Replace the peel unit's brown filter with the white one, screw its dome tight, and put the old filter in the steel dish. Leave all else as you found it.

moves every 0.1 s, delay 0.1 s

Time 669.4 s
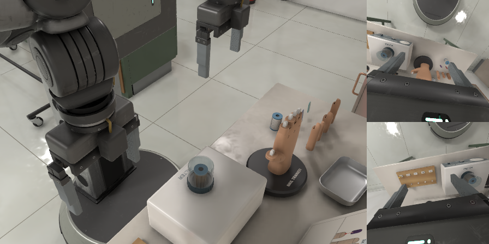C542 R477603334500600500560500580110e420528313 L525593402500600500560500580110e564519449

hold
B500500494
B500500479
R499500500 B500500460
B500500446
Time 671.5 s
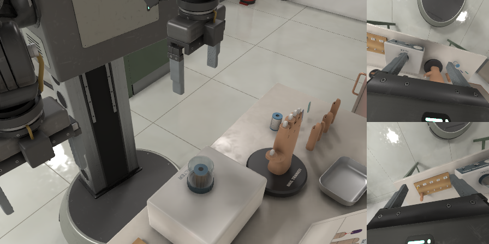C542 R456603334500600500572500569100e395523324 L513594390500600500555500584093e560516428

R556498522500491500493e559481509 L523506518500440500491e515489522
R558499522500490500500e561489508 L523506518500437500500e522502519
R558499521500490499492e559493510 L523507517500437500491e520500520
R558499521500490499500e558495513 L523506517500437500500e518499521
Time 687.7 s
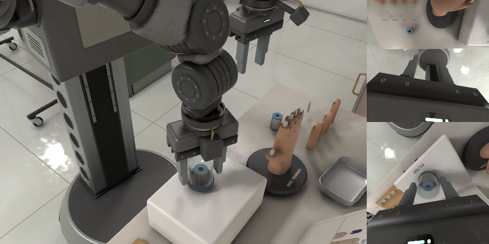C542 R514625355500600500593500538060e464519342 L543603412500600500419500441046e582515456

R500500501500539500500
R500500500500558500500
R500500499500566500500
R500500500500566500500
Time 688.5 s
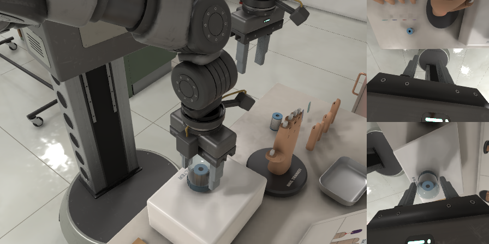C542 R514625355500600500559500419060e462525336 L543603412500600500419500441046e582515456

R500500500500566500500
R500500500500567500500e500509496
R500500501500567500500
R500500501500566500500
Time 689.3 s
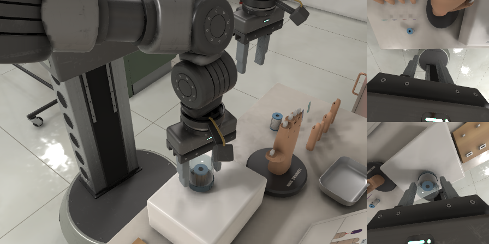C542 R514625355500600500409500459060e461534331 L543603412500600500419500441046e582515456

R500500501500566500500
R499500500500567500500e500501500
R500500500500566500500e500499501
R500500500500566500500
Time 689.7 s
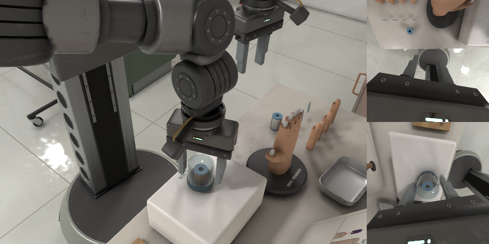C542 R514625355500600500411500545060e461534331 L543603412500600500419500441046e582515456

R500499501500566500500e500499500
R499500500500567500500e500499500
R500500500500566500500
R500500500500558500500e500505498
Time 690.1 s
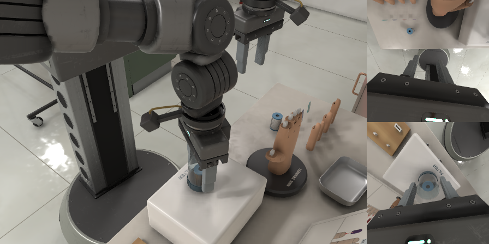C542 R514625355500600500478500598060e461534332 L543603412500600500419500441046e582515456

R500500500501547500460
R500500500500529500460
R500500500500514500460
R500500499500504500490
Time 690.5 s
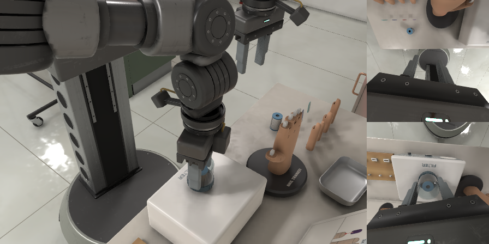C542 R514625355500600500542500591047e461536331 L543603412500600500419500441046e582515456

R500500500500500500490
R500500500500484500490
R500500500500460500500
R500500500500442500500e501489505
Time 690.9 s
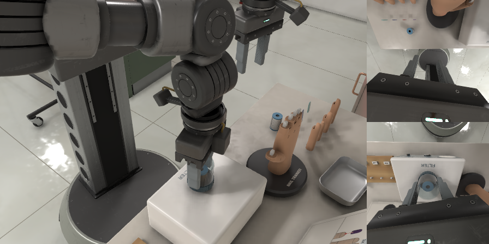C542 R514625355500600500540500592046e461536331 L543603412500600500419500441046e582515456

R500500500500435500500
R500500500500434500500
R500500500500433500500
R500500500500434500500e501488506
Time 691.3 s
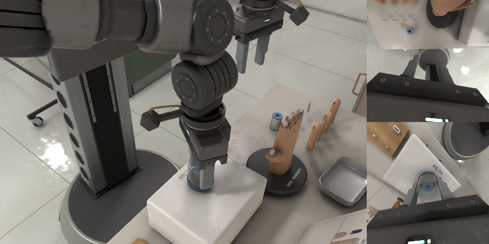C542 R514625355500600500471500596046e461532332 L543603412500600500419500441046e582515456

R500500500500433500500
R500500500500434500500
R500500500500433500500e501488507
R499500500500433500500
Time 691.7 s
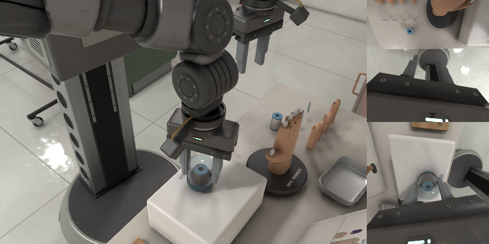C542 R514625355500600500404500527046e462528335 L543603412500600500419500441046e582515456

R499500500500433500500
R499500500500434500500e501489507
R499500500500434500500
R499500500500434500500
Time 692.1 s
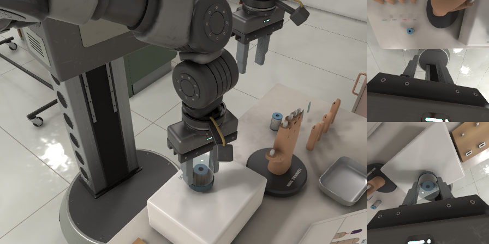C542 R514625355500600500419500442046e463524338 L543603412500600500419500441046e582515456

R499500500500434500500e501488509
R499500500500434500500e500495504
R499500500500433500500
R499500500501434500500e499502498
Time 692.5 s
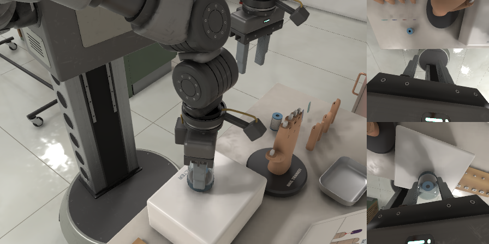C542 R514624355500600500483500402046e463520341 L543603412500600500419500441046e582515456

R499500500500433500500e499500499
R499499500500434500500
R499499500500434500500e499500499
R499498500500433500500
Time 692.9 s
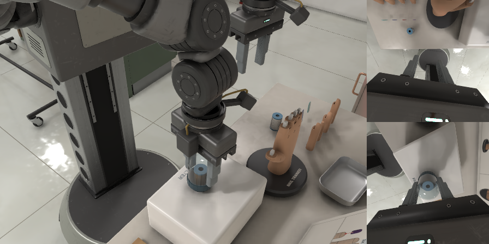C542 R514624355500600500565500424046e463519341 L543603412500600500419500441046e582515456

R499498499500434500500
R499498500500441500500
R499498500500453501500
R500498499500471501500
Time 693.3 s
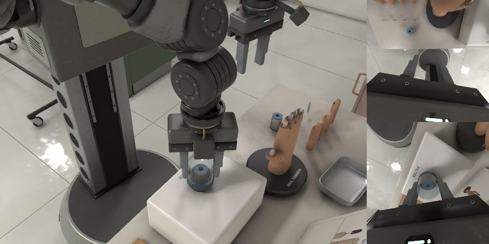C542 R514624355501600500599499511046e463518342 L543603412500600500419500441046e582515456

R501499499500486500500
hold
hold
R499498500 L500499500
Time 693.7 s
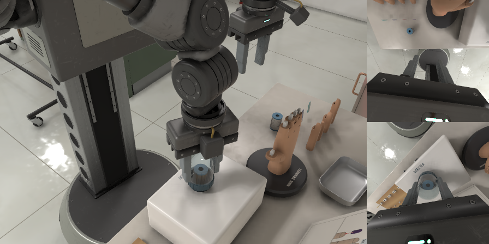C542 R514624355500600500593500538046e463517343 L543603412500600500419500441046e582515456

R500493500 L499495498
R500487500 L497490494
R500478500 L491486483
R498472499500501500500 L485484471
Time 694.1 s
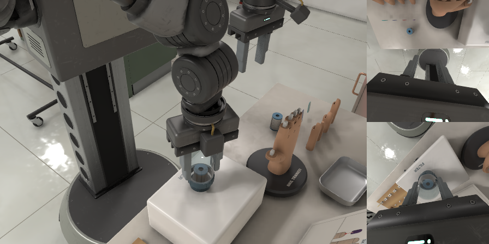C542 R514621355500600500593500537046e463515344 L543601411500600501419500441046e582514456

R494469492500504500500 L479486459
R488471483500508500500 L476489453
R480477469500511500500 L475493450
R473483459500513500500 L475495449e463497461
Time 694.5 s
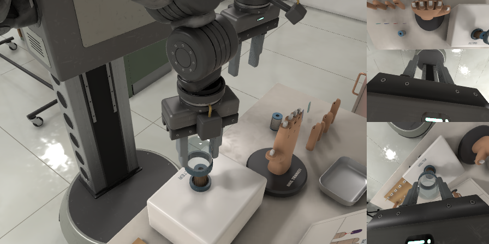C542 R512610352500600500594500533046e456509344 L536596398500600501419500441046e572511445

R468490453500513500500e463503477 L475496449
R467493451500513501500e463508475 L475497449e456496466
R467496451500513501500e464514474 L475500449e453498467
R468496452500513501500e467511479 L476505450e453503467
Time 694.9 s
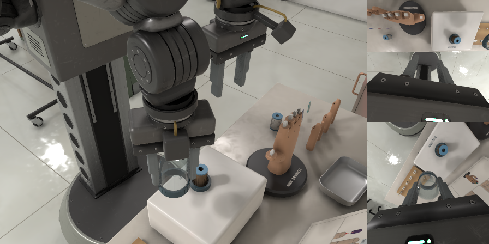C542 R500605335500600500599500516046e442508337 L525594378500600501419500441046e557510430

R470497455499512500500e470510484 L477514453
R473497459499510500500e473512485 L480524458
R480498469499507500500e481511488 L486534470
R487499480500505501500 L492538481e493530479
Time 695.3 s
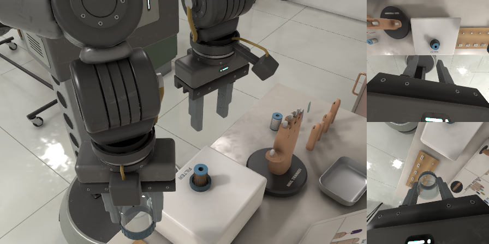C542 R488604318500600500600500500046e430513329 L516598360500600501419501441046e539515417

R494500491 L497532492
L500522499499500500500
L501510501
hold
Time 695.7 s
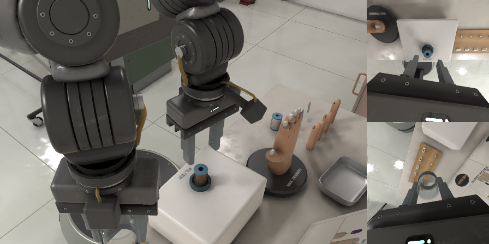C542 R485604312499600500600501496046e427515328 L514610355500600501419500441046e537524411

hold
hold
hold
hold
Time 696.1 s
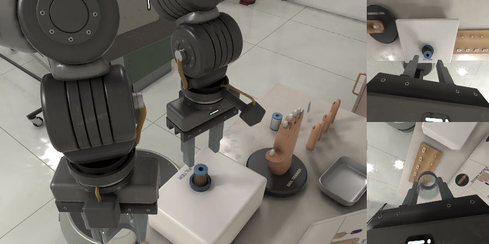C542 R484604312499600500600501496046e427515328 L514612355500600500419500441046e538525411

hold
R500500501
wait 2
L500504501500500500503
L499509501500500500495
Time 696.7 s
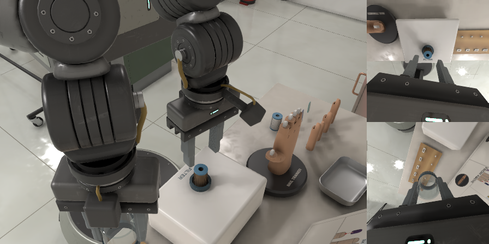C542 R485604313500600500600501496046e427515328 L514612355500600500419500441046e538525411

L499518501
L500525500500500500489
L500528500
L500525500
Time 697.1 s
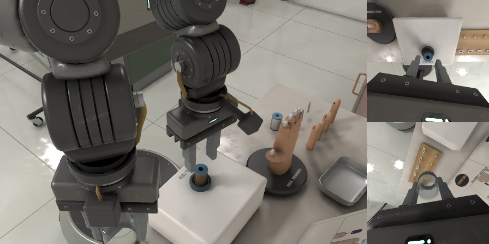C542 R484604313500600500600500496046e427515328 L514618355500600500419500441038e539528410

L500519500
L500513500
L500506500
L500502500499500500503
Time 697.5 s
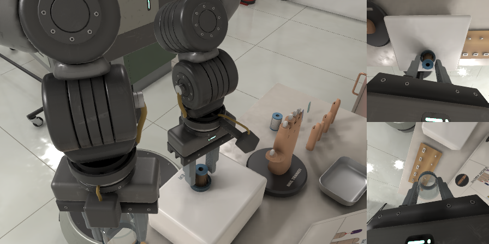C542 R485604313500600500600501496046e427515328 L514626355500600501419500441038e539534408

hold
L500500501500500500481
hold
hold
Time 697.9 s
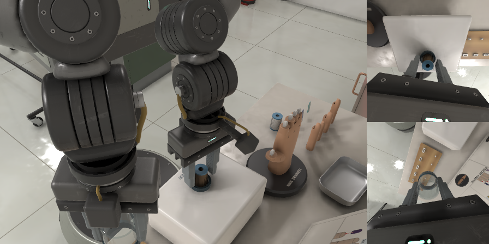C542 R485604313499600500600501496046e427515328 L514626355500600500419500441041e540534408

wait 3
L500500500500500500492
hold
hold
L500493500
L500486500
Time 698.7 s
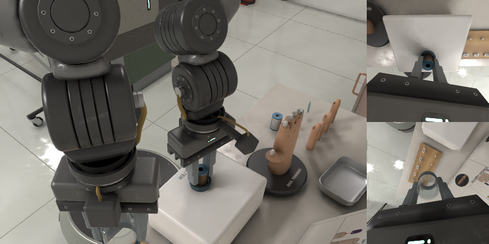C542 R485604313500600500600501496046e427515328 L514626355500600500419500441025e540534408

L501476499
L505471498
L520472491
L536479485
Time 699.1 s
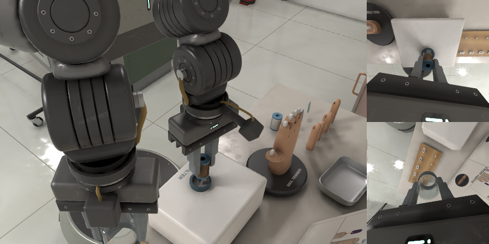C542 R484604313500600500600500496046e427515328 L515617355500600500419500441025e539529409

L549490485
L556498490
L558504500
L558506509
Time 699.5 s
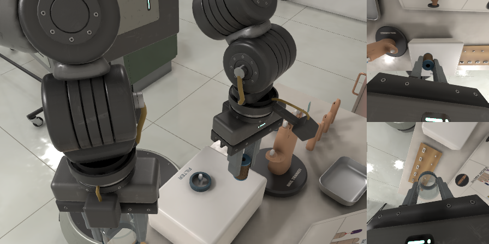C542 R484604313500600500600500496046e427515328 L531614350500600501419500441025e541528411

L557508516
L557508519
L556508520
L555507521
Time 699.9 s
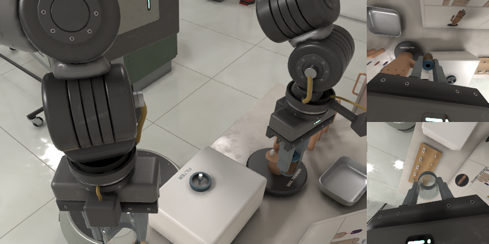C542 R485604313500600500600500496046e427515328 L556617355500600500419500441025e553530416

L554508522
L554508522e530511519
L555508522e528515517
L554509522e525515516
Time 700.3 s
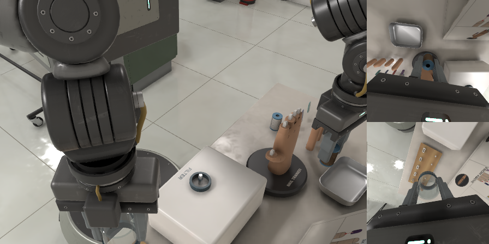C542 R484604313500600500600500496046e427515328 L577620363500600500419500441025e565532423

L548514519e521519512
L539520516
L523521510
L510518504
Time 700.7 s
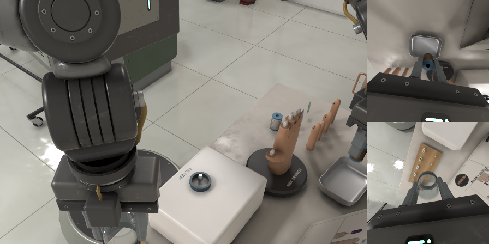C542 R485604313500600500600500496046e427515328 L595626370500600500419500441025e574539427

L501510500
hold
hold
hold
